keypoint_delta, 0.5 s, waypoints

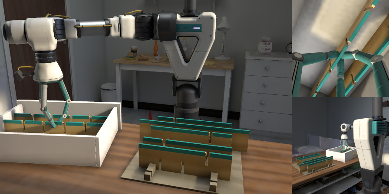R -294 342 825, 2 100 1, 8 -1 100, 0, tips 0 -9 198, 3 3 199, -4 3 199. Camera 409, 0 29 96, 100 0 0

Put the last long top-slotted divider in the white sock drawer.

R500500500498501483501501515t500491501i510505501m492505501
